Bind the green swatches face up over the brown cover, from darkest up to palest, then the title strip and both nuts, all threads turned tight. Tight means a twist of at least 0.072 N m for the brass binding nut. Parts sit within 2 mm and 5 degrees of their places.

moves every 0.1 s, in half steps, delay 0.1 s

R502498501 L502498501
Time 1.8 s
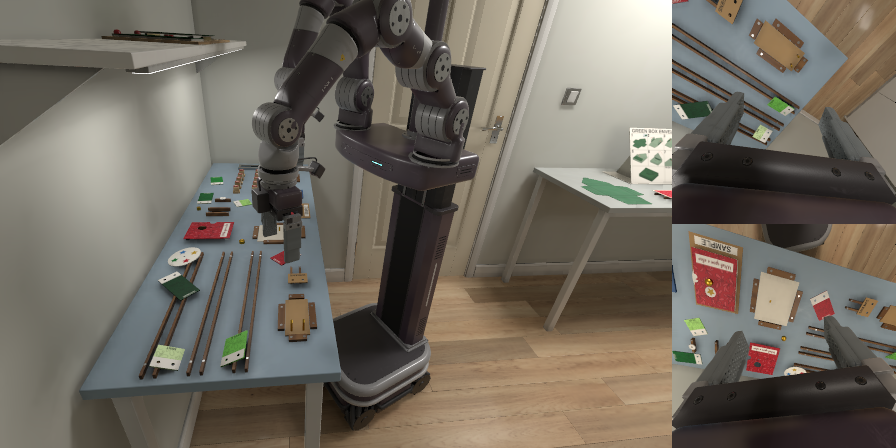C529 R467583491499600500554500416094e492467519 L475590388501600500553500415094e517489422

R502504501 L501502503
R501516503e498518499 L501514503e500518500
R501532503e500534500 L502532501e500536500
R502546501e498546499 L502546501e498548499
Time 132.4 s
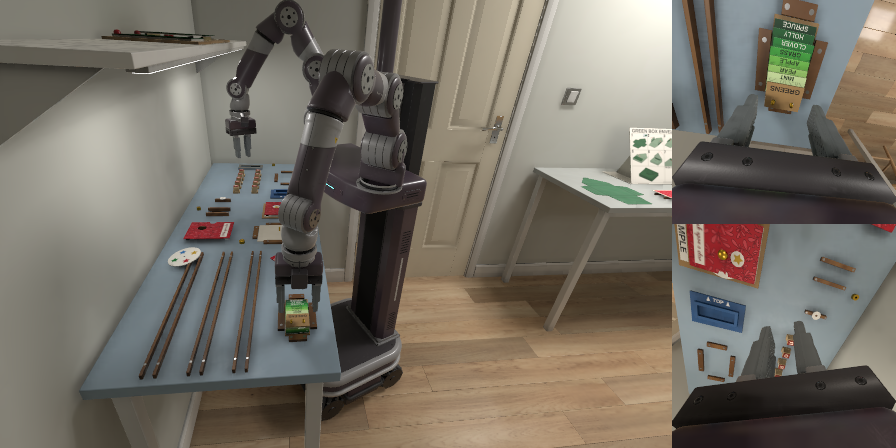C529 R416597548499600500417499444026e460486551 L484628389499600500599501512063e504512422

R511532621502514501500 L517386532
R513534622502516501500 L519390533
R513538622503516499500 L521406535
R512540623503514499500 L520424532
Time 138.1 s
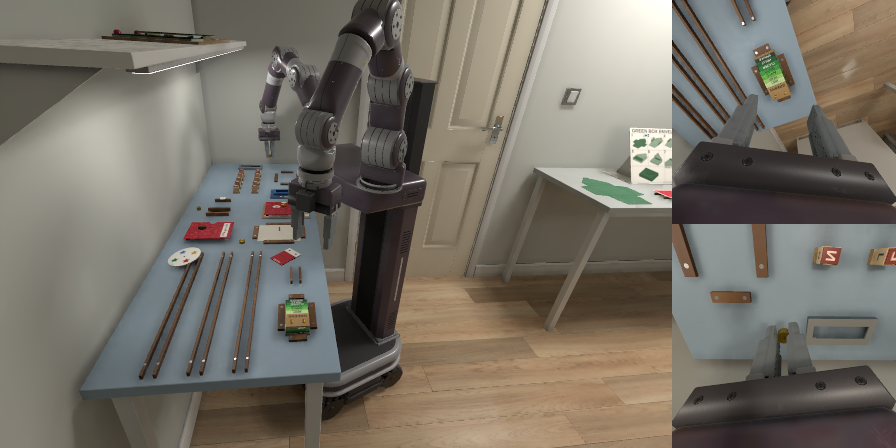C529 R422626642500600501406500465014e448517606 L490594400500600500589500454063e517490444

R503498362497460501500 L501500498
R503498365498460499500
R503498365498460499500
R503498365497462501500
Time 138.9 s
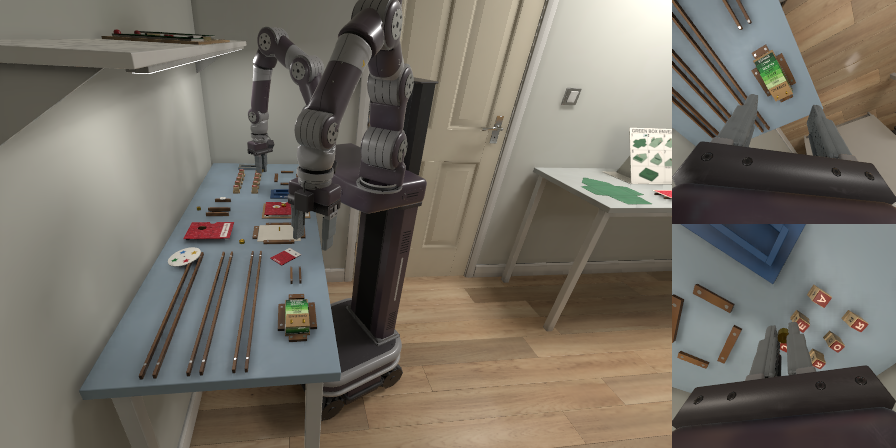C529 R423626586500600501439501421014e442503577 L490594400500600499586500449063e517490445

R510498364496462500500e483490415
R512500365497462498500e484492409
R510500369498462499500e493496403
R513498368497460501500e503498398
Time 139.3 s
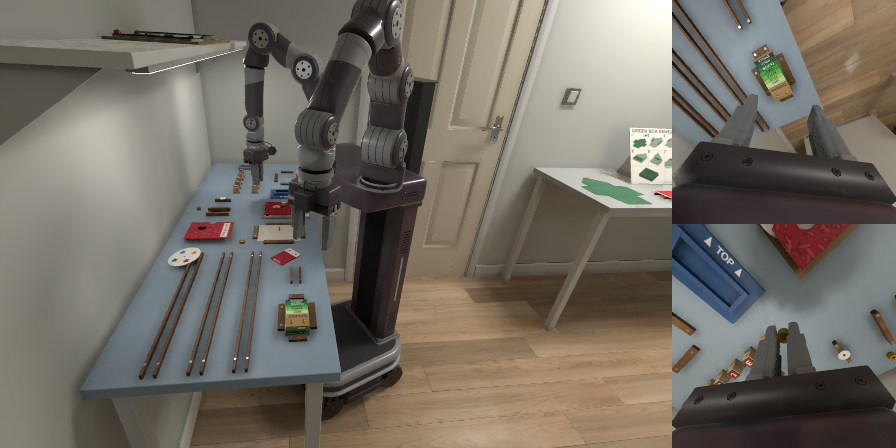C529 R425626558500600501463501407014e439501559 L490594400500600500586500449063e517490444

R514498367497460501500 Le501504503
R515498368498460499500
R514498367498462499500
R514498367497462501500
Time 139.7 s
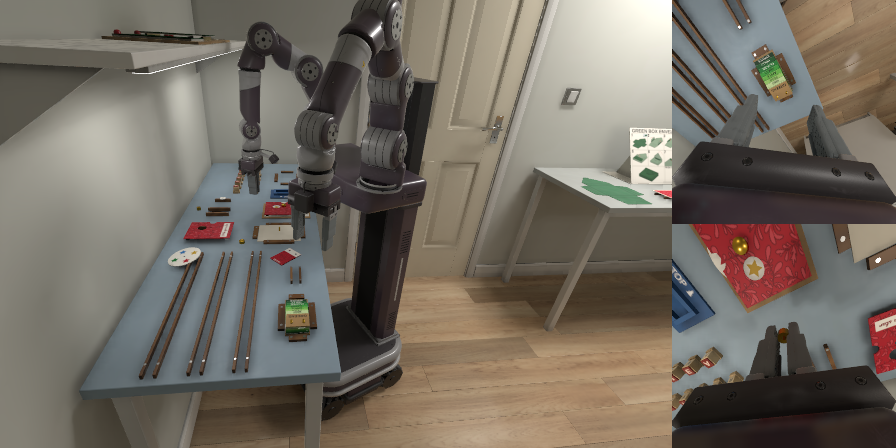C529 R428626530500600501490501400014e440501538 L490594400500600500586500449063e517490445

R517498366497460501500
R519498365498460499500
R521500366498462499500
R521500366497462498500
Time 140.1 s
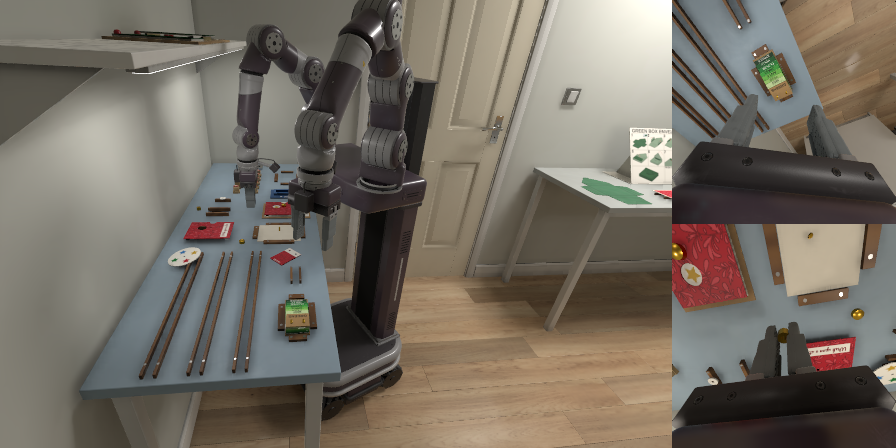C529 R431626503500600501518501402014e447503520 L490594400500600500586500449063e517490445

R521500366497460498500
R523498367497460498500
R523498367497462501500
R524500369497462501500
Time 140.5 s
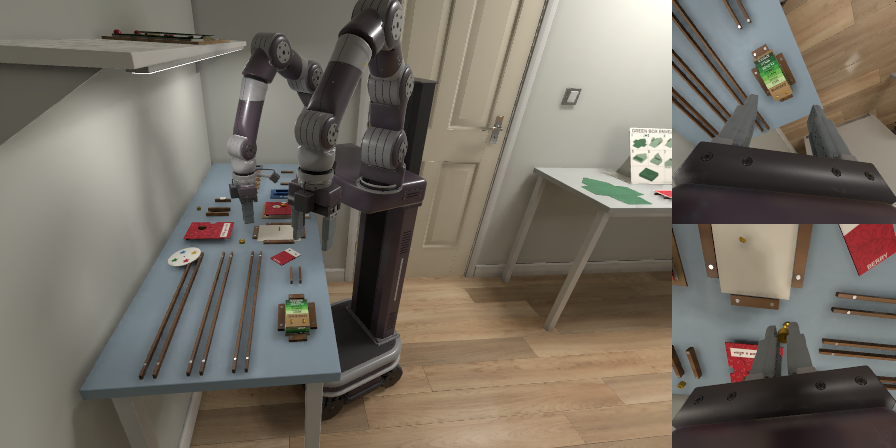C529 R436626475500600501544501410014e453508505 L490594400500600500586500449063e517490445

R524502369498462499500
R524500373497462498500
R521500392497466498500
R520500413497474501500
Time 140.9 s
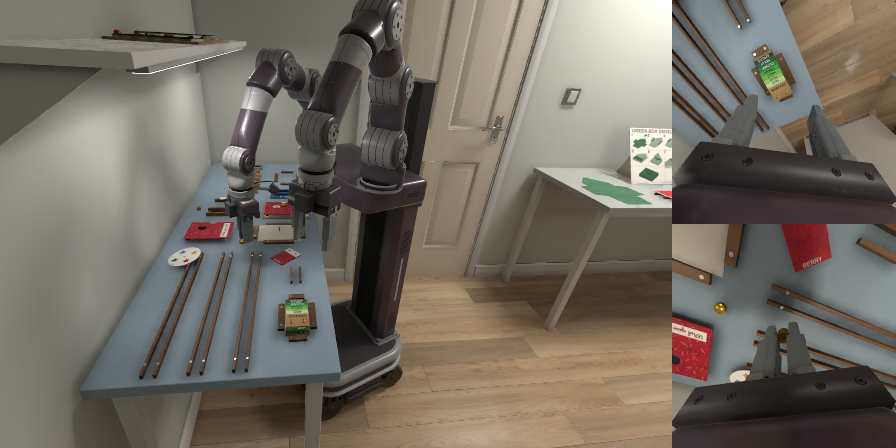C529 R440626451500600501564501423014e458517493 L490594400500600500586500449063e518490445

R514500440497482501500
R509498463497488501500
R504498483
hold
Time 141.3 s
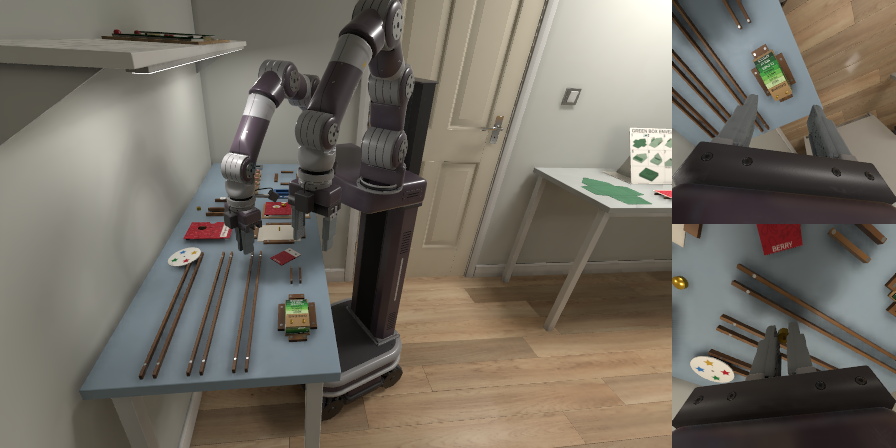C529 R444626438500600500574500433014e461523487 L490594400500600500586500449063e518490445

hold
hold
R502498501
hold
L501496506
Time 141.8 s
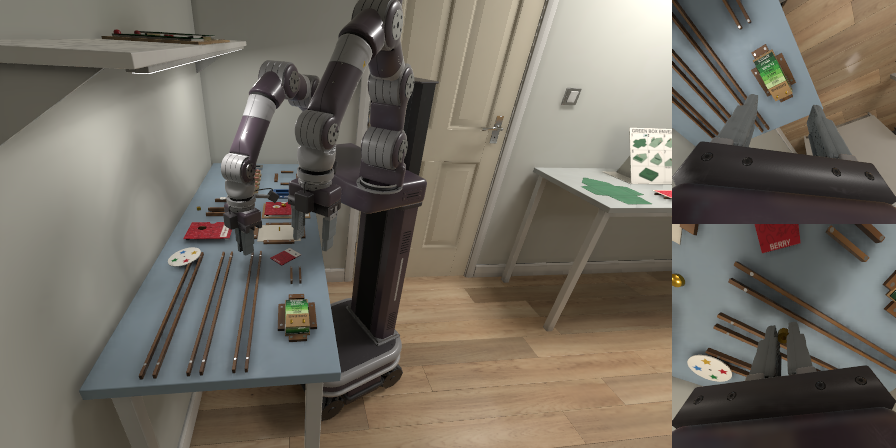C529 R444626437500600500575500433014e461523486 L490594400500600500586500449063e518490445

hold
hold
hold
B500501501
B501508505
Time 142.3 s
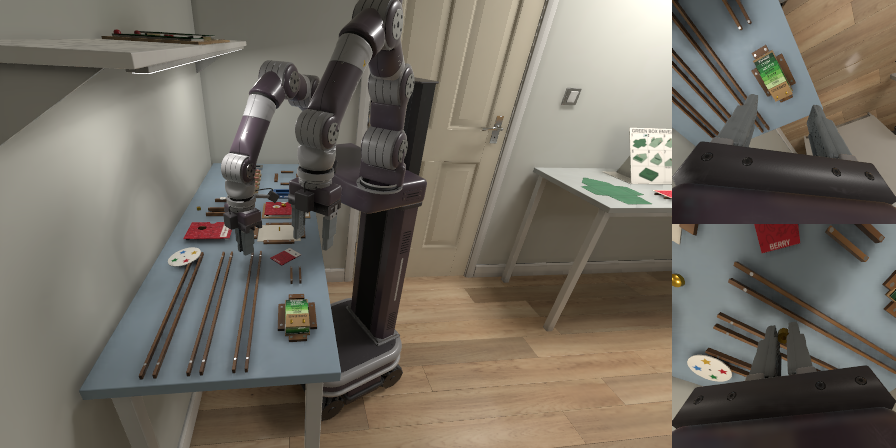C529 R444626437500600500575500433014e461524486 L490594400500600500586500449063e518490445

L501498503 B502521514
B503535525
B504547534
B504555538
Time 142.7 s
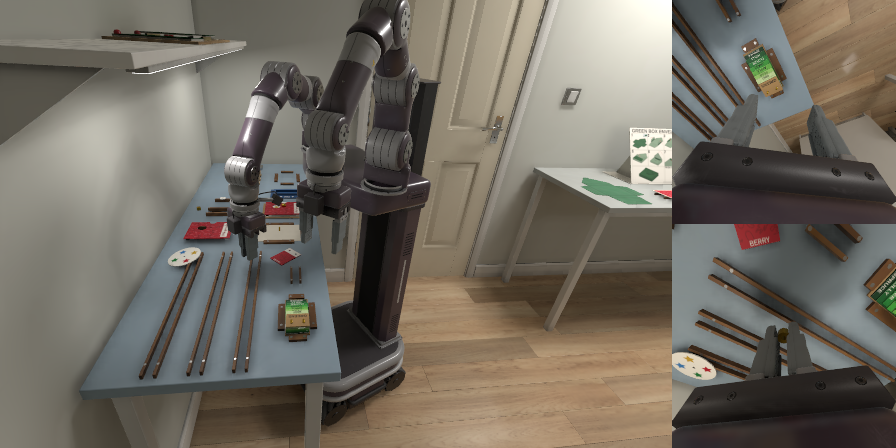C529 R450626428500600499577499436014e466524477 L497593393500600499588499452063e524490438

B504558540
B504556539
B504549535
B503539528
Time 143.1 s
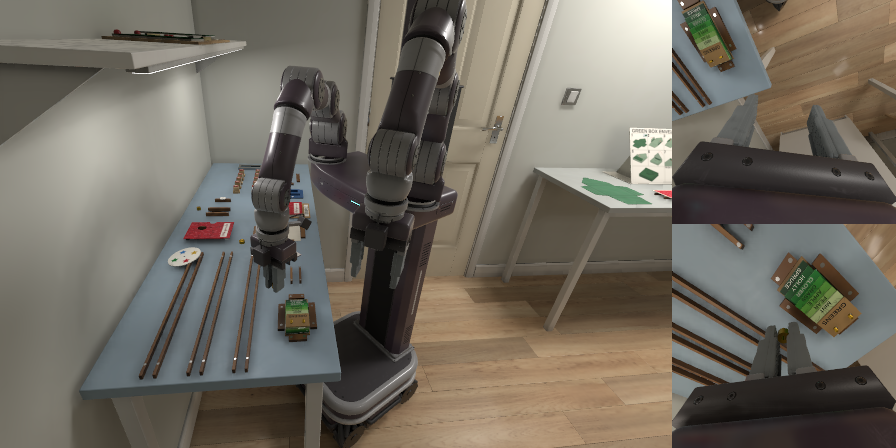C529 R472626398500600500584500445014e482524450 L524594369499600500593500463063e544490418

B502525518
B501510508
hold
hold
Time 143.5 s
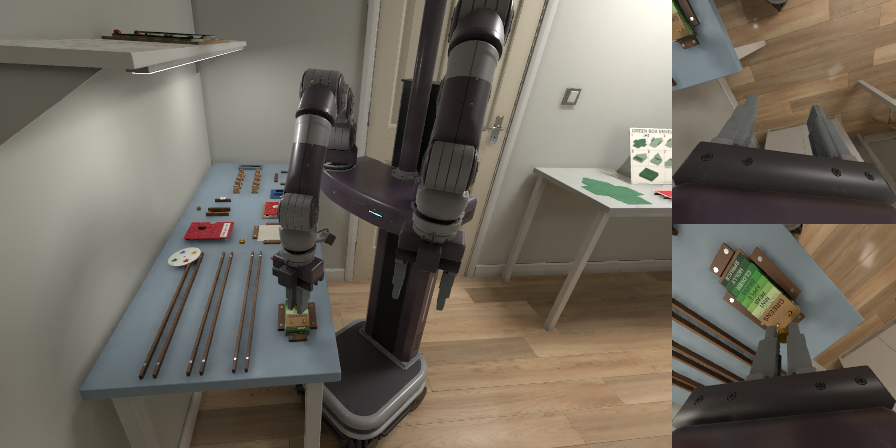C529 R485626385500600500587501450014e491523438 L538594359499600500595501468063e555490409

hold
hold
hold
hold
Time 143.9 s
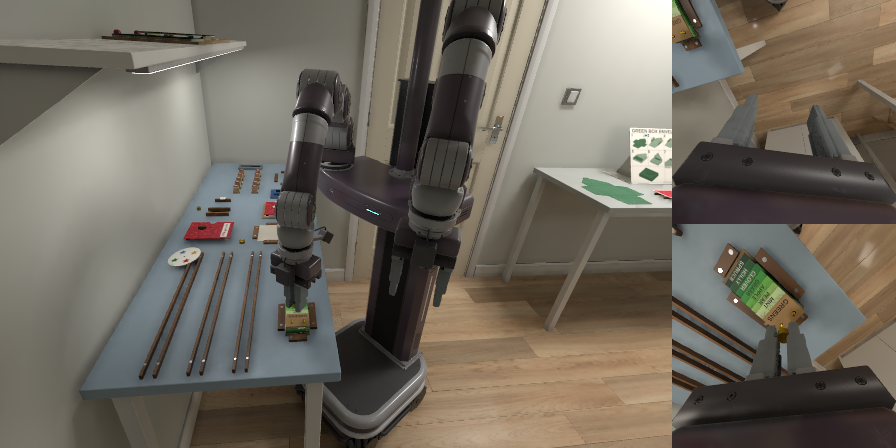C529 R484626386500600500587500450014e490524438 L537594360500600500595500468063e554490409

hold
hold
hold
hold
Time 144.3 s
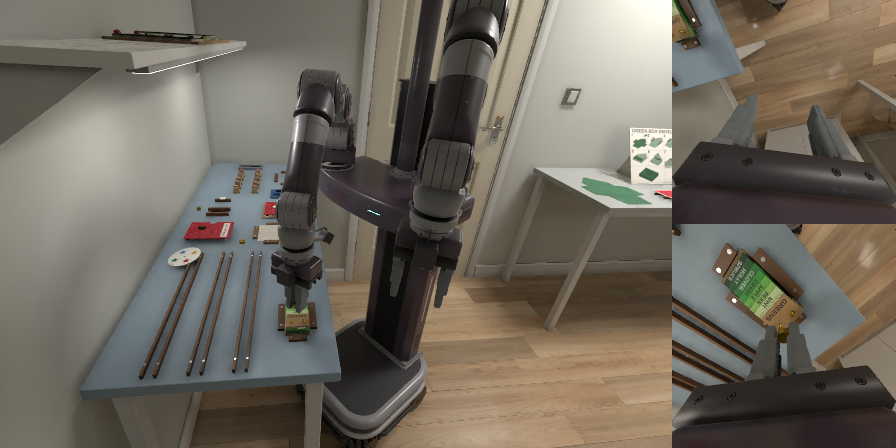C529 R484626386500600500587500450014e490523438 L537594360500600500595500468063e554490409

R501498503500494500500
R501498503500484500500
R502498504500470500500
R502498504500458500500
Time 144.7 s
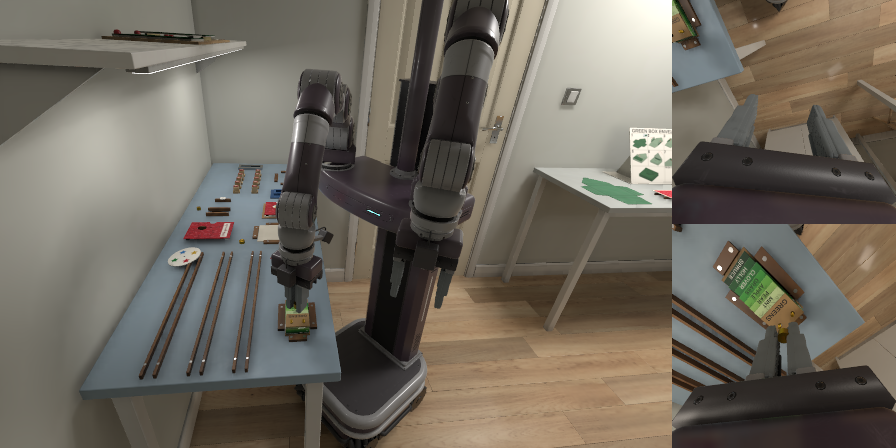C529 R484626386500600500589500455014e491523438 L537594359500600500595500468063e554490409

R502498504498444499500
R504498505498432499500
R504498505500426500500
R504498505500424500500
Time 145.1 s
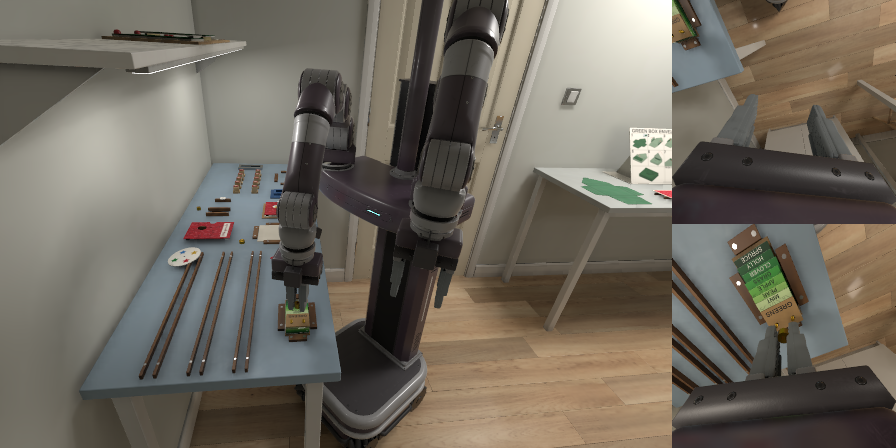C529 R484626386500600500599500485014e491523438 L537594359500600500595500468063e554490409

R504498505500422500500
R504498505500422500500
R504498505500422500500
R504498505498424499500
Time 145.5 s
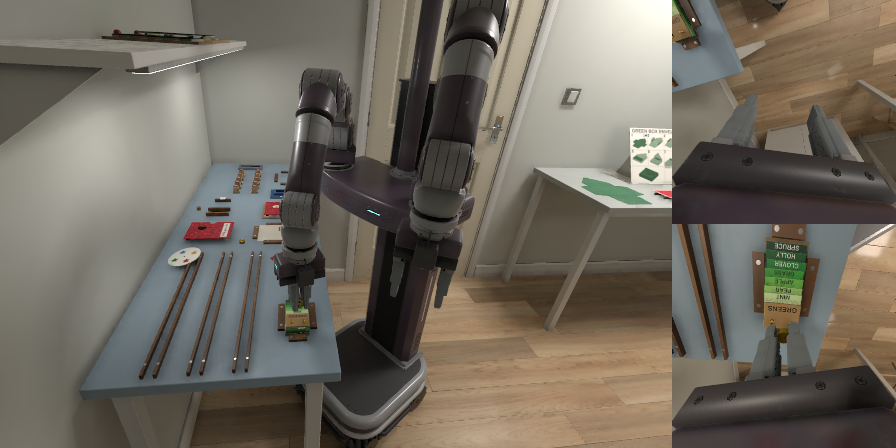C529 R485626386500600500589500546014e491523438 L537594359500600500595500468063e554490409

R504498505498424499500
R503498507500422500500
R504498505500422500500
R504498505500422500500
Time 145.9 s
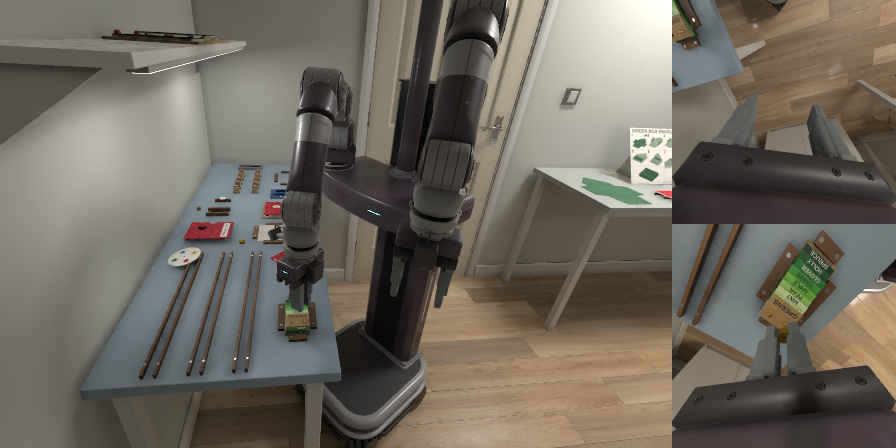C529 R486626387500600500550500586014e492523438 L537594359500600500595500468063e554490409

R504498505500422500500
R504498505500424500500
R504498505499422497500
R504498505499422497500
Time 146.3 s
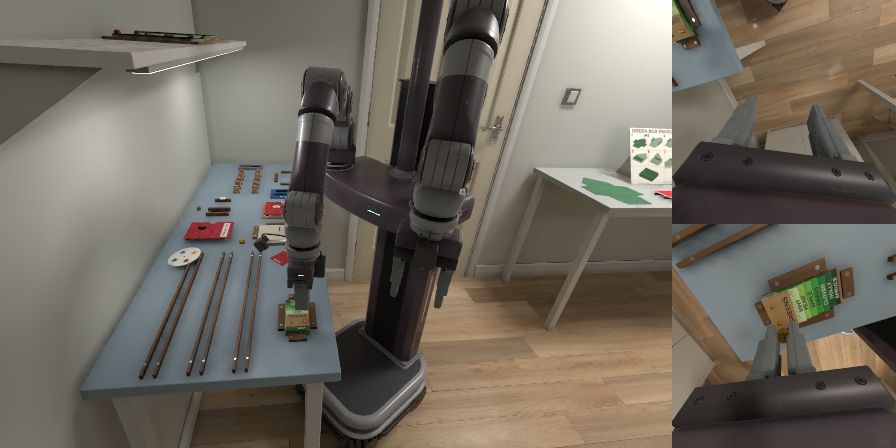C529 R487626388500600500497500600014e492522438 L537594359500600500595500468063e554490409

R504498505500422500500
R504500505500424500500
R504504505498424499500
R504508505498426499500
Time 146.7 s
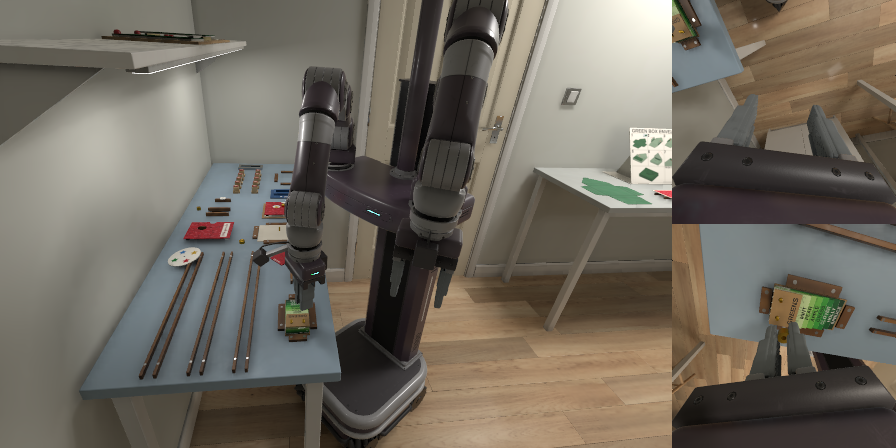C529 R488627388500600501444500583014e493522438 L537594359500600500595500468063e554490409

R504508505498436499500
R502508504500448500500
R502506504500464500500
R501504503500478500500
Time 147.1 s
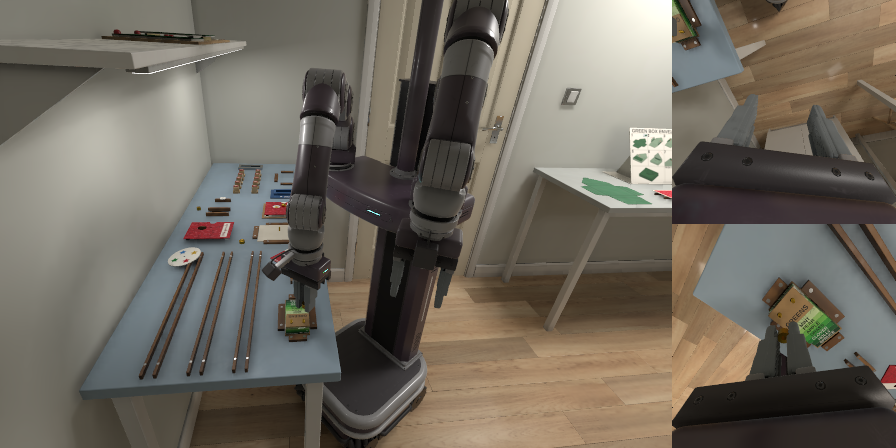C529 R488629388500600500412500548014e493523438 L537594359500600500595500468063e554490409

R501502503500490500500
hold
hold
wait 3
R500498507
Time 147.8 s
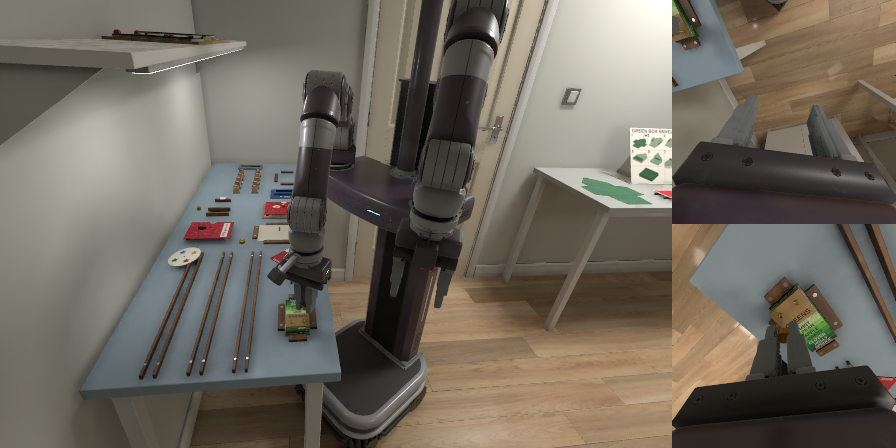C529 R488629388500600501408500539014e493524438 L537594359500600500595500468063e554490409

hold
hold
hold
R498502496
R496508491
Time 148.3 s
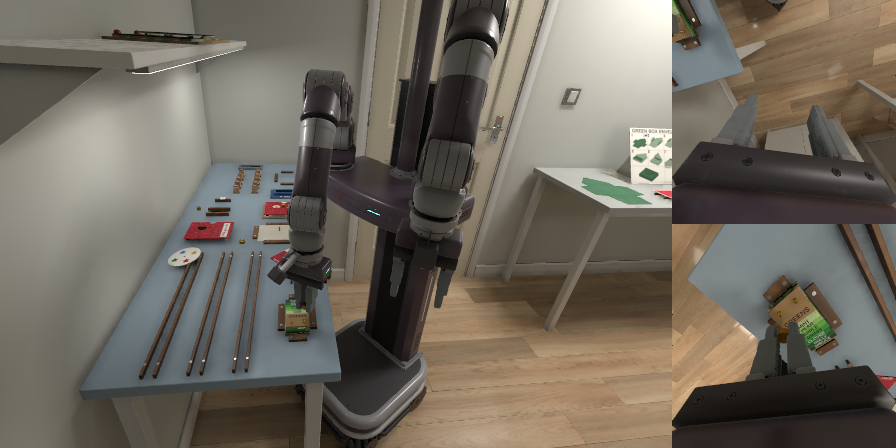C529 R488629389500600501408500539014e493524438 L537594359500600500595500468063e554490409

R498514489
R496516491498498499500
R497514493
R499510497
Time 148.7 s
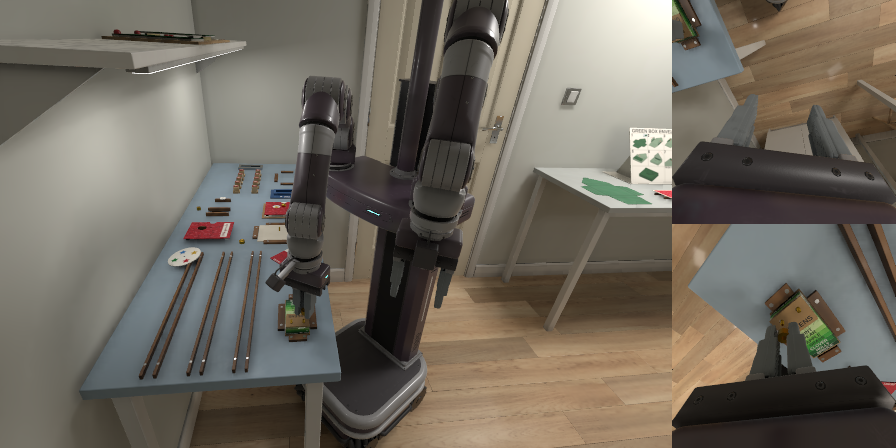C529 R488632387500600501408500539014e493527436 L537594359500600500595500468063e554490409

R500508500
R502506501
R501506503
R501506503
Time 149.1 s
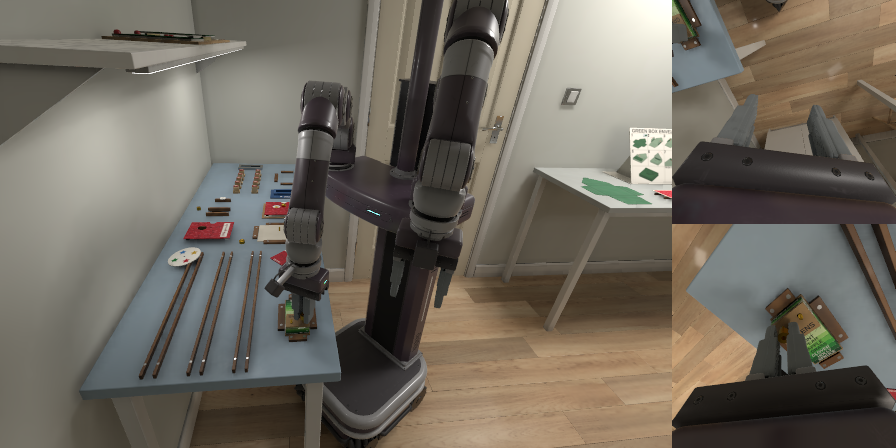C529 R488634386500600500408500538014e492529435 L537594359500600500595500468063e554490409

R499508502
R499508502
R501504503
hold
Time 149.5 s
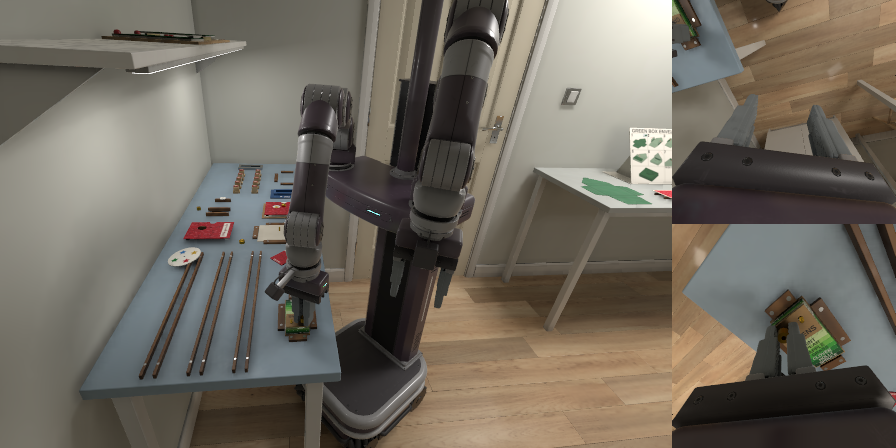C529 R488636386501600500408500538014e492530435 L537594359500600500595500468063e554490409

hold
hold
R499498502500550500500
R499498502502598501500
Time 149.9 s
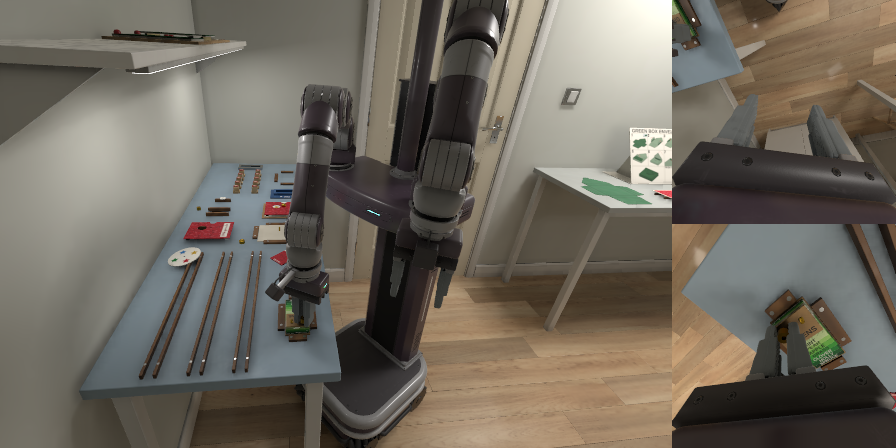C529 R488637386500600500408500538014e492530435 L537594359500600500595500468063e554490409

R501498503501622503500
R501498503501622503500
R501498503501620503500
R501498503502622501500
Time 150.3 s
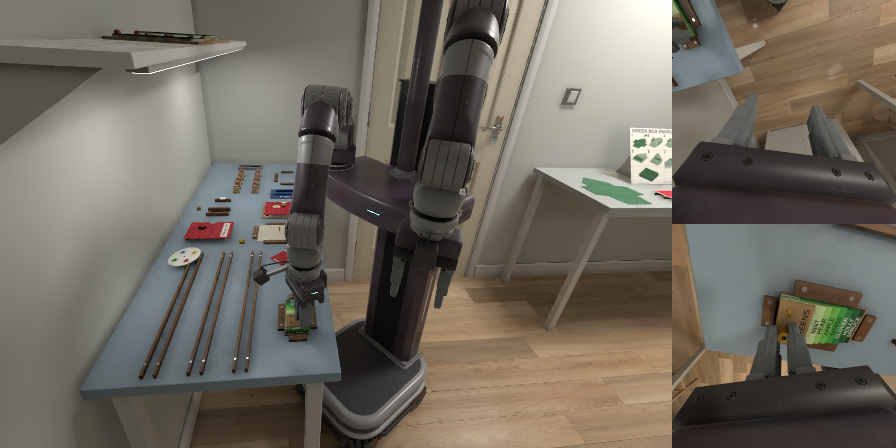C529 R488637386500600500451500587014e492531435 L537594359500600500595500468063e554490409

R501498503502622501500
R500498504500624500500
R500498504501622503500
R498498503501622503500
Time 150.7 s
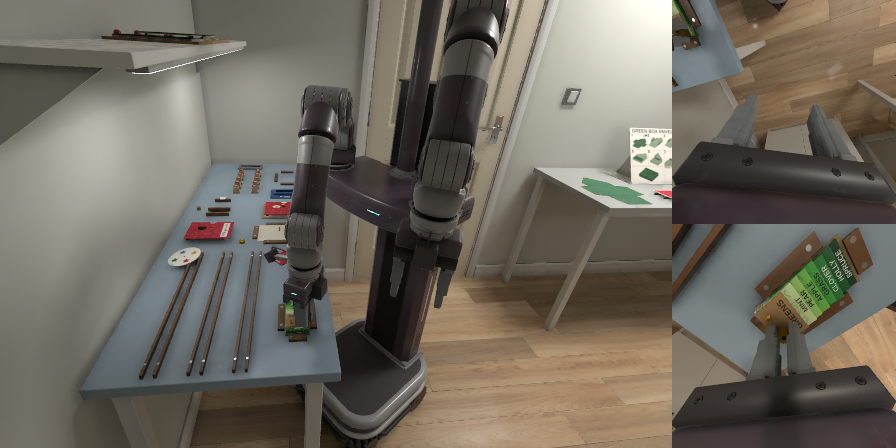C529 R488637386500600500547500588014e492531435 L537594359500600500595500468063e554490409

R499498502502622501500
R499498502500622500500
R501498503499622502500
R501498503499624502500
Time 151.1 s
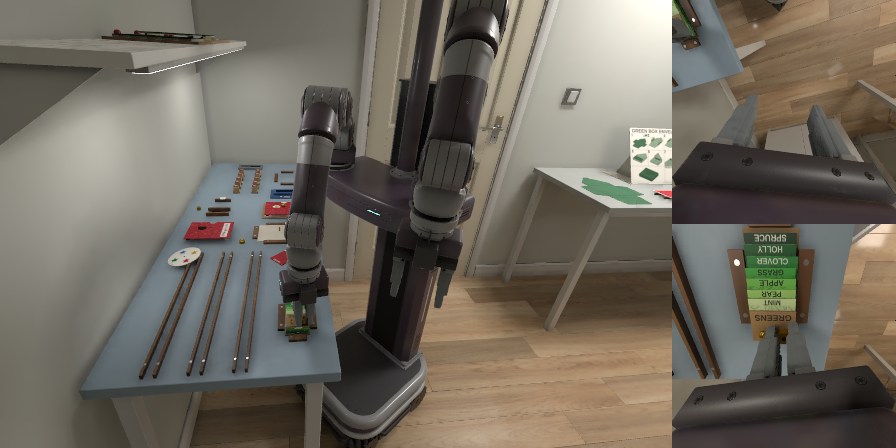C529 R488637386500600500598500521013e492531435 L537594359500600500595500468063e554490409

R501498503500622500500
R499498502500622500500
R498498503501622503500
R500498504501622503500
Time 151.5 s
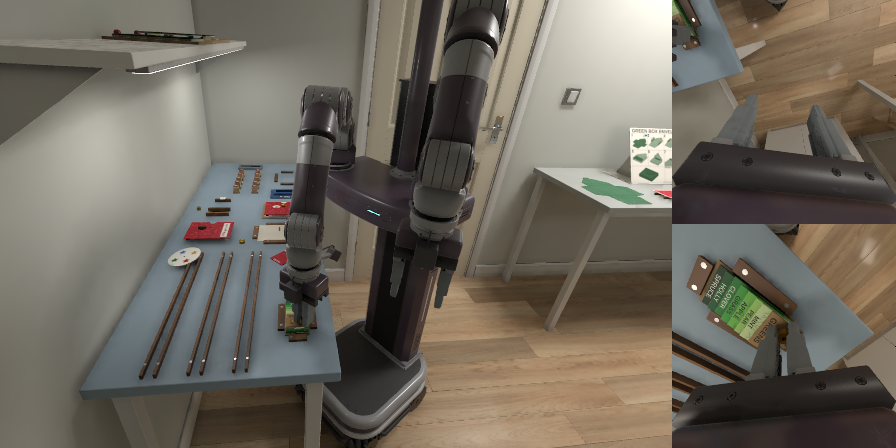C529 R488637386500600500578500437013e492531435 L537594359500600500595500468063e554490409

R500498504499622502500
R500498504499624502500
R500500504502624501500
R500500504502622501500
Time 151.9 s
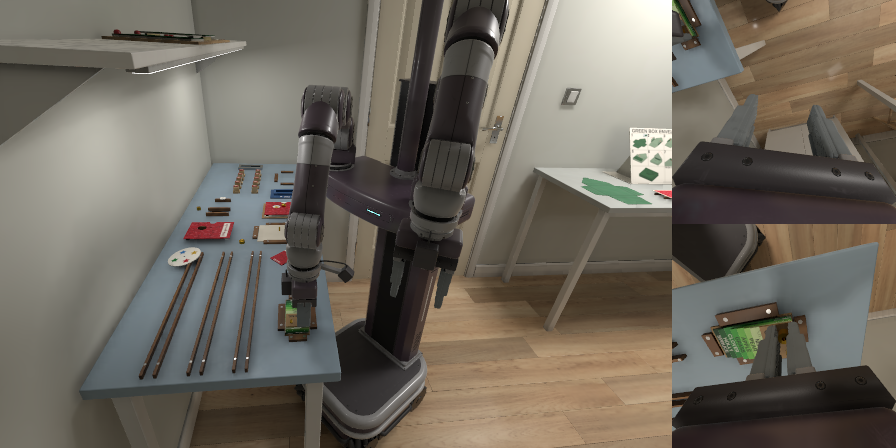C529 R488637386500600500501500400013e492531435 L537594359500600500595500468063e554490409

R500498504502622501500
R500498504501622503500
R501500506501622503500
R501500506501614503500
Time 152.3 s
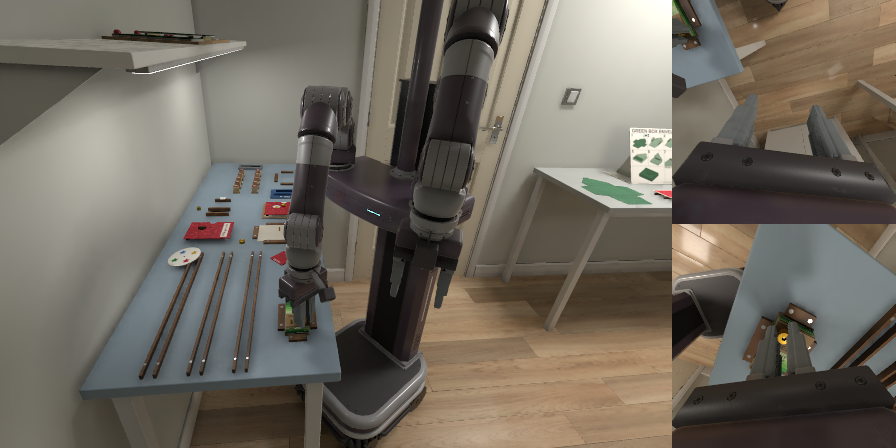C529 R488637385500600500423500436013e492531435 L537594359500600500595500468063e554490409

R501498506500574500500
R500498504500528500500
hold
R500500504502500501500
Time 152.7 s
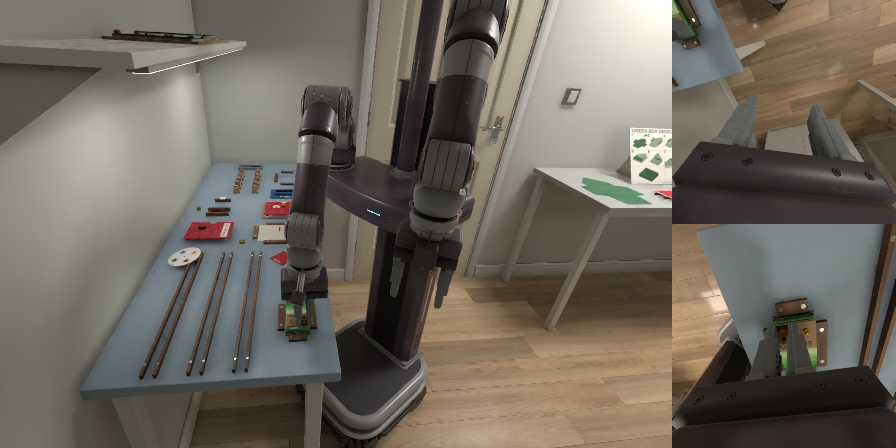C529 R488637386500600500401500485013e492531435 L537594359500600500595500468063e554490409

hold
hold
R500498504500496500510
R500498504500486500504
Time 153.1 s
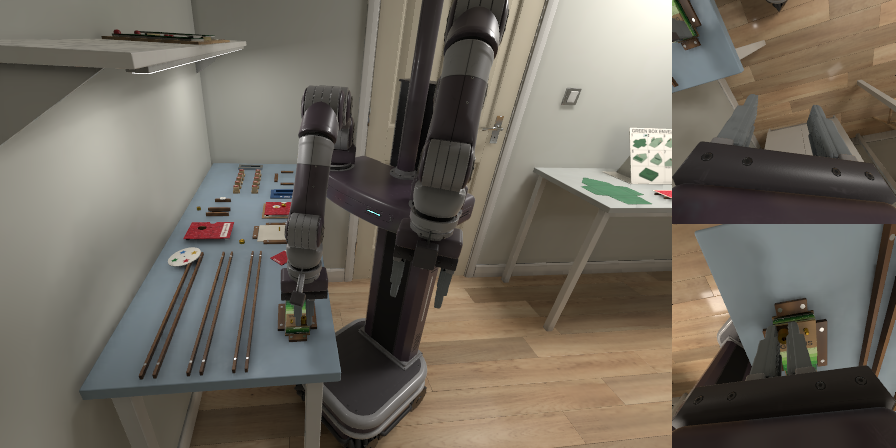C529 R488637386500600500401500486013e492531435 L537594359500600500595500468063e554490409

R500498504500444500500
R501498503500402500500
R500498500499380497500
R500498500499378497500
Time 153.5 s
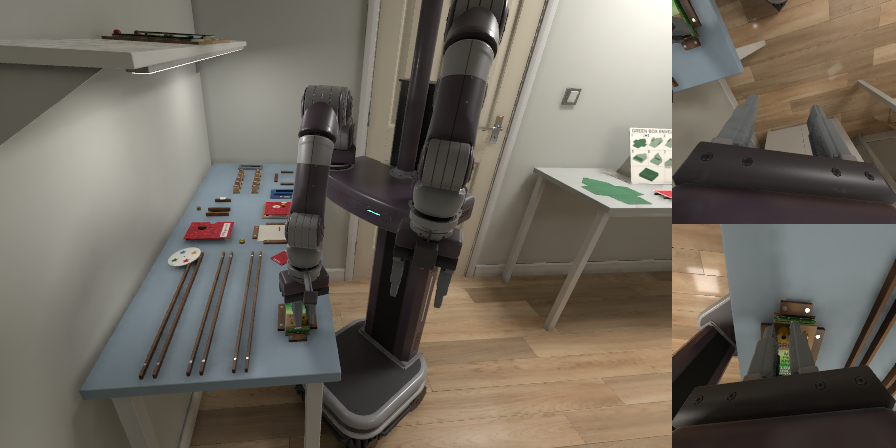C529 R488637386500600500413500451017e493531435 L537594359500600500595500468063e554490409

R499500502498376499500
R501498503500376500500
R501498503500376500500
R501498503501376498500
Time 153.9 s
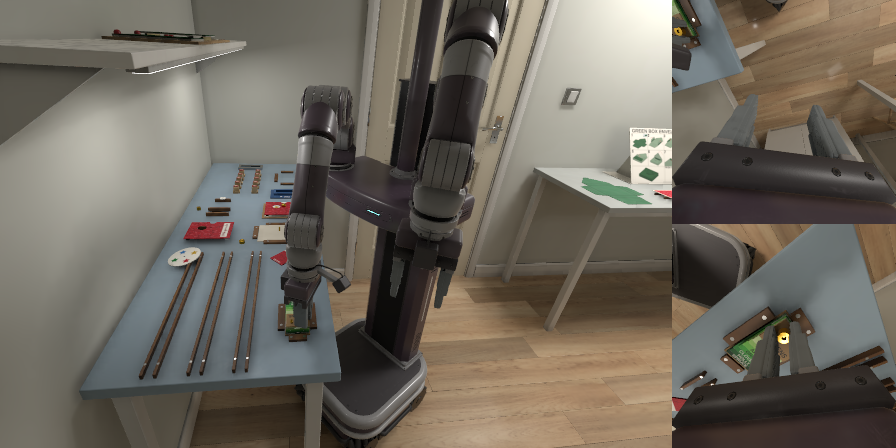C529 R487637386500600500473500404017e492531435 L537594359500600500595500468063e554490409

R499498502499376497500e499496494 Le500502500
R499498502498378499500
R501498503498378499500
R502498504500376500500
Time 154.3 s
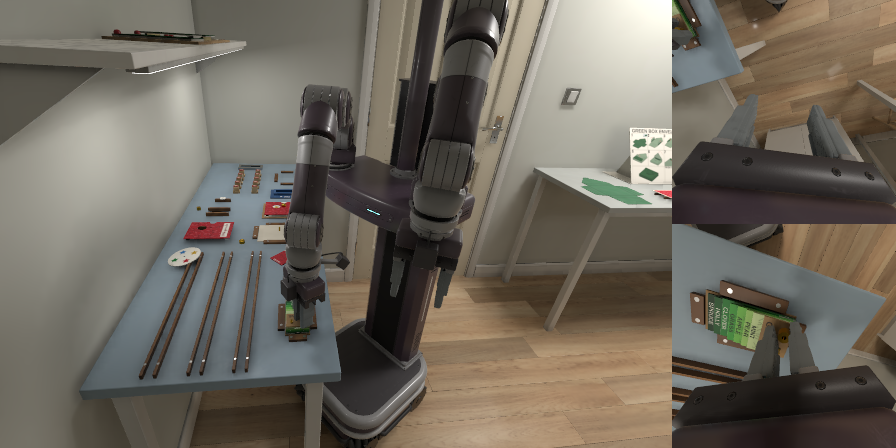C529 R487637386500600500567500426017e492530435 L537594359500600500595500468063e554490409

R501496503500376500500
R501496503500376500500
R501496503501376498500
R501496503501376498500
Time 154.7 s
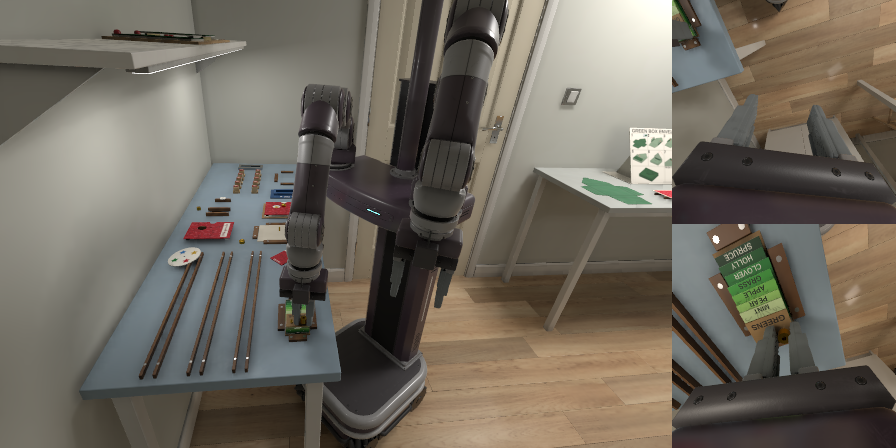C529 R488637386500600500600500494017e492530435 L537594359500600500595500468063e554490409

R501496503498376499500
R501496503498376499500
R501496503500376500500
R499494502500376500500
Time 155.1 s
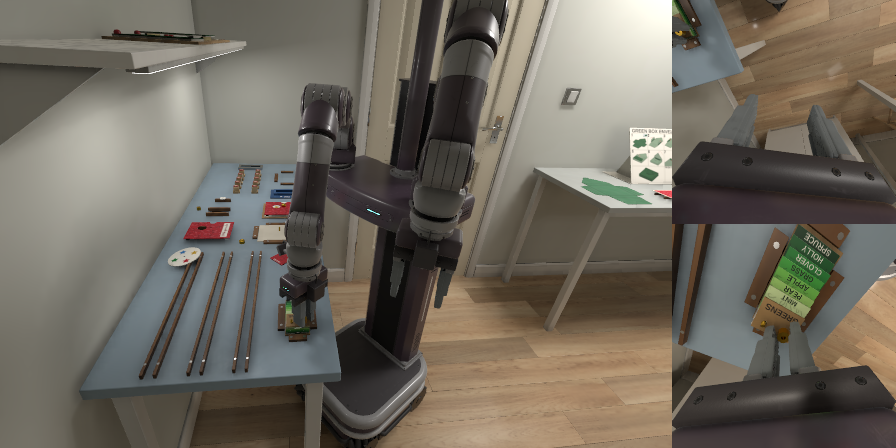C529 R488636386500600500558500581017e492530435 L537594359500600500595500468063e554490409

R501496503498376499500
R501496503499386497492
R501498503500430500500
R499498502500484500500
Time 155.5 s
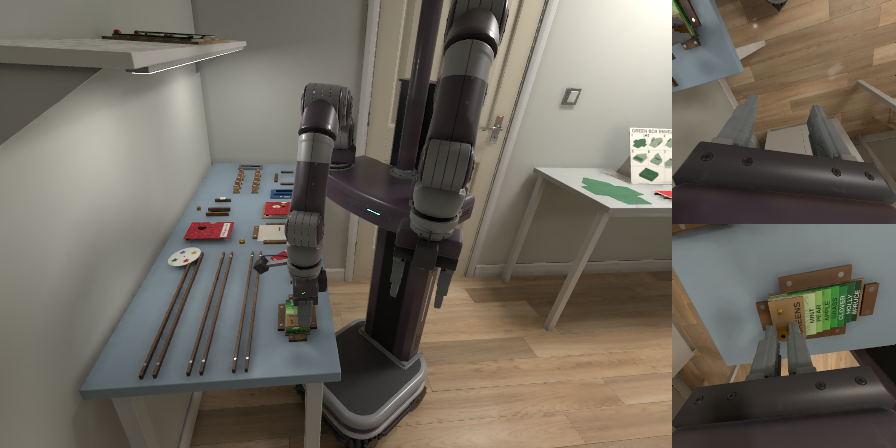C529 R488636386500600500484500599014e492530435 L537594359500600500595500468063e554490409

R501498503500550500500
R501498503500598500495
R501498503499620502500
R499498502501622503500
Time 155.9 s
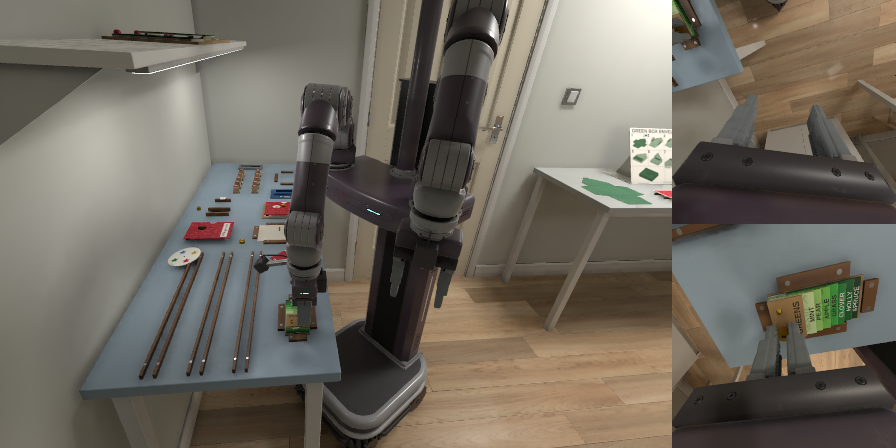C529 R488636386501600500500500600013e492530435 L537594359500600500595500468063e554490409

R499498502502624501500
R501498503500624500500
R500498504500624500500
R500498504502624501500
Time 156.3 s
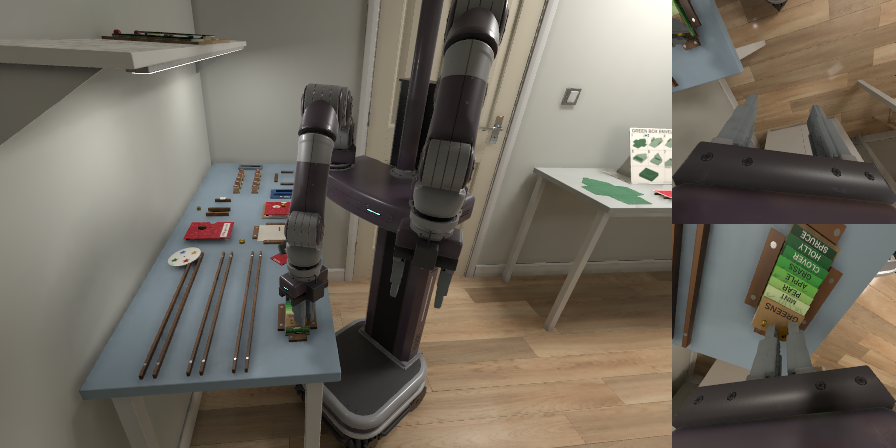C529 R488636385500600500577500563013e492530435 L537594359500600500595500468063e554490409

R498498503502622501500
R500498504501622503500
R500498504499624502500
R500498504500624500500
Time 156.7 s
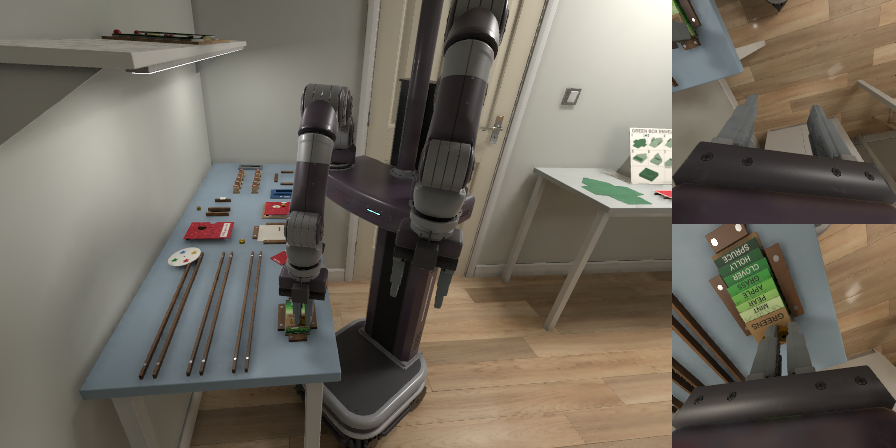C529 R488636385500600500598500480013e492530435 L537594359500600500595500468063e554490409

R500498504500624500500
R500500504502624501500
R500500504502624501500
R500498504501624503500
